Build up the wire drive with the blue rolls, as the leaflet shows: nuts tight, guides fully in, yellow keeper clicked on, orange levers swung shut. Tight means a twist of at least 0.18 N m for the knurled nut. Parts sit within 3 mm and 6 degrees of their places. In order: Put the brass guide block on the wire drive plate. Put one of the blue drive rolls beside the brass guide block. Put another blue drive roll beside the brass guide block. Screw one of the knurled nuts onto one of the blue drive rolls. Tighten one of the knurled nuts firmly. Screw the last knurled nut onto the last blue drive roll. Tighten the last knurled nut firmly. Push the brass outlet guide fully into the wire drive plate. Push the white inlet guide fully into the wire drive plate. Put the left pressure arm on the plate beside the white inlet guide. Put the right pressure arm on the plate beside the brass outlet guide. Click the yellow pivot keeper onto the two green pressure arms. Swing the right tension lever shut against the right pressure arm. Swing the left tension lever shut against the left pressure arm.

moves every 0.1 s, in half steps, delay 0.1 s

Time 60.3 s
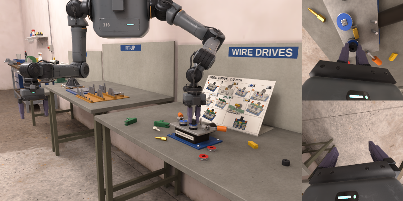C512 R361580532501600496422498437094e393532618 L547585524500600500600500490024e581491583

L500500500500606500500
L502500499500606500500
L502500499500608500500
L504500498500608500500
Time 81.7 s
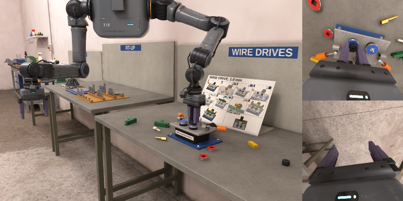C512 R361580532501600496422498437094e393532618 L548586524500600500441500581024e584477575

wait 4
L500500500500500500515
hold
hold
hold
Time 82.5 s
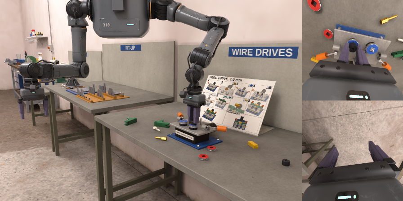C512 R361580532501600496422498437094e393532618 L548586524500600500441500580024e584477575

hold
hold
hold
L500500500500482500500
L500500500500438500500
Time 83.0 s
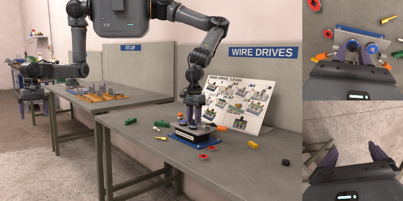C512 R361580532501600496422498437094e393532618 L548586524500600500439500579039e584477575

L500500500500420500500
L500500500500450500500
L500500500
hold
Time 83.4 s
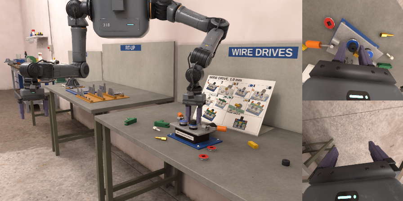C512 R361580532501600496422498437094e393532618 L548585524500600500412500548039e584479576

hold
hold
L502500499500500500461
hold
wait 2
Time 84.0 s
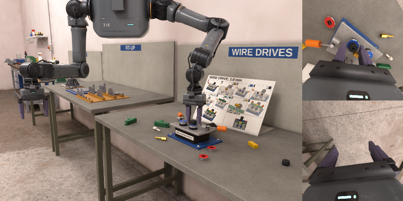C512 R361580532501600496422498437094e393532618 L548586524500600500412500548039e584479576

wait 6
L500500500
hold
hold
hold
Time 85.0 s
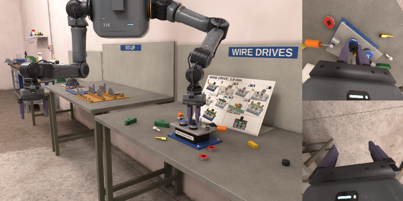C512 R361580532501600496422498437094e393532618 L548586524500600500412500548025e584479576

hold
L500500500500504500500
L500500500500510500500
L500500500500518500500
L500500500500496500500
hold
